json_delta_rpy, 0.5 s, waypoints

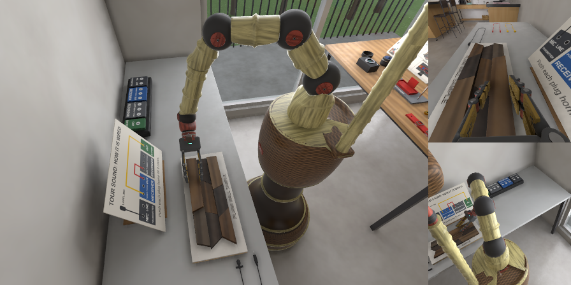R 538 95 67, 2 84 -55, 100 0 4, 48. Base. Camera 544 640 960, -11 -63 -77, -98 17 0

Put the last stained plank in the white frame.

{"arm": {"position": {"x": -0.8, "y": 0.6, "z": -7.1}, "rotation": {"roll": 0.2, "pitch": 0.9, "yaw": 0.2}, "grip": 0.29}, "base": {"forward": 0.0, "left": 0.7, "turn_left": 0.0}}
